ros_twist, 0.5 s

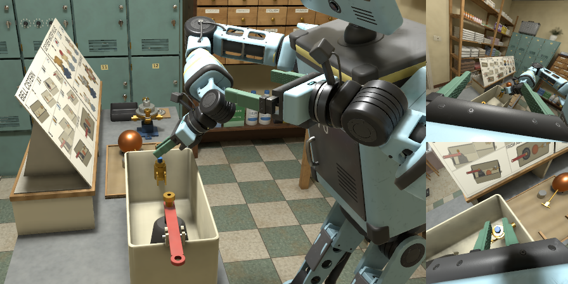R 485 -205 204, 67 -31 -68, -41 -91 0, 24. L 398 228 534, 51 -86 -7, -86 -51 4, 110. Base. Camera 685 921 798, -27 -86 -44, -96 28 3

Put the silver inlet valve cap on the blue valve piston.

right_twist: {linear: {x: 0.031, y: -0.149, z: 0.031}, angular: {x: -0.09, y: 0.71, z: 0.49}}
right_gripper: {position: 0.029}
left_twist: {linear: {x: 0.000, y: 0.000, z: 0.000}, angular: {x: 0.00, y: 0.00, z: 0.00}}
left_gripper: {position: 0.110}
cmd_vel: {linear: {x: 0.000, y: 0.000}, angular: {z: 0.000}}
